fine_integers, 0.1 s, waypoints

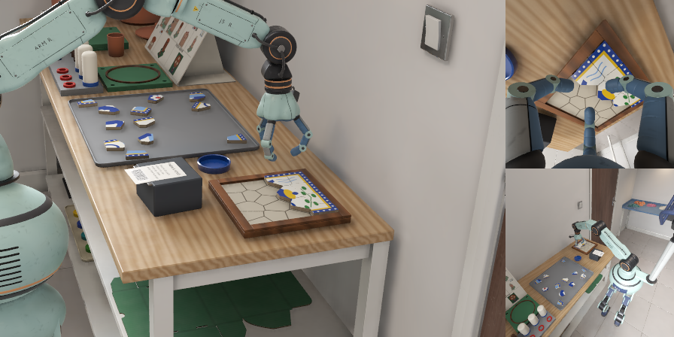R -157 -642 85, -10 -3 -99, -96 -24 11, 51, tips 0 -34 135, 29 17 135, -29 17 135. Base. Camera -1663 16 813, 84 -33 -42, -35 -94 4
-15702,-64198,8516,24041,-18800,-960,5125,0,-3360,13505,2915,1658,13461,-2929,1673,13453,0,0,0

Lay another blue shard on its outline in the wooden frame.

-15734,-64220,8403,24040,-18800,-960,5217,0,-3531,13533,2977,1593,13496,-2955,1643,13513,2559,0,-20
